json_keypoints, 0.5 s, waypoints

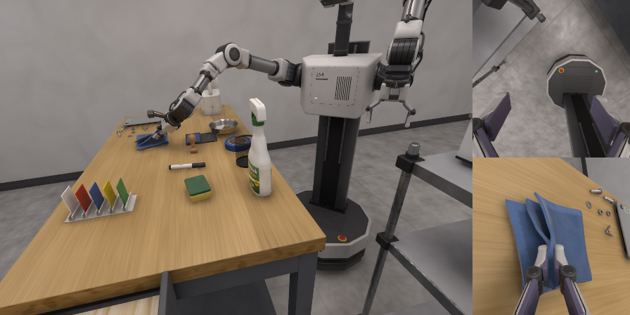R 687 -627 964, 15 -79 -59, -56 -56 61, 5. L 432 248 1047, 0 0 -100, 0 -100 0, 96. Camera 1322 264 1339, -73 -52 -45, -55 83 -7
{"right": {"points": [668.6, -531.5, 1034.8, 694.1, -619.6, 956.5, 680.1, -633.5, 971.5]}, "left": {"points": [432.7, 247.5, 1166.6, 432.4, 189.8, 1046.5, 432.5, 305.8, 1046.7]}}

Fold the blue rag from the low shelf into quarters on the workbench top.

{"right": {"points": [663.2, -520.0, 1025.8, 686.5, -610.0, 949.4, 675.3, -621.2, 961.7]}, "left": {"points": [432.5, 247.7, 1166.6, 432.4, 189.8, 1046.5, 432.4, 305.8, 1046.6]}}
